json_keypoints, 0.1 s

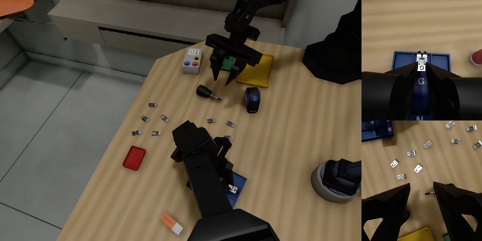R 362 -117 136, 9 39 -92, 98 -20 0, 34. L 242 130 36, -59 6 -81, 9 100 1, 11. Camera 228 331 645, 30 -45 -84, -89 -45 -7
{"right": {"points": [351.4, -163.1, 246.3, 335.2, -111.1, 136.1, 388.1, -122.2, 136.3]}, "left": {"points": [312.2, 122.5, 132.8, 243.2, 145.1, 36.0, 240.5, 114.5, 35.7]}}

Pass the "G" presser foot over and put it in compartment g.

{"right": {"points": [351.4, -163.1, 246.3, 335.4, -111.1, 136.0, 388.0, -122.1, 136.3]}, "left": {"points": [313.5, 121.5, 124.5, 244.4, 139.7, 27.6, 242.3, 119.1, 27.4]}}
